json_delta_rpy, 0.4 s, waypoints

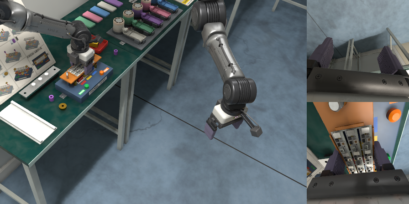R -54 -161 73, 0 0 -100, 86 51 0, 58. L 512 105 212, 0 0 -100, 0 -100 0, 94. Base. Camera 906 -474 1022, -53 39 -75, 48 87 12

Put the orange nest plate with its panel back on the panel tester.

{"right": {"position": {"x": 0.0, "y": 0.0, "z": -10.0}, "rotation": {"roll": 0.1, "pitch": 0.1, "yaw": 0.1}, "grip": 0.50}, "left": {"position": {"x": 0.1, "y": 0.0, "z": 0.1}}}
